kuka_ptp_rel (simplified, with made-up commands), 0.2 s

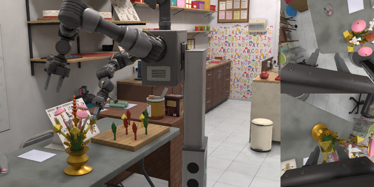R joints 74 13 -102 106 -44 -28 -25, 446 59 278, 18 51 -84, -27 85 45, 51. L joints 126 39 -126 117 -71 0 -57, 535 342 497, 29 16 -94, -58 -76 -31, 51. Torso joints 933. Base. Camera -302 1735 769, 27 -94 -19, -96 -27 -2

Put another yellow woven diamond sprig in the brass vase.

R: PTP_REL {A1 2.45, A2 3.08, A3 1.00, A4 6.76, A5 -3.62, A6 -0.69, A7 5.80}
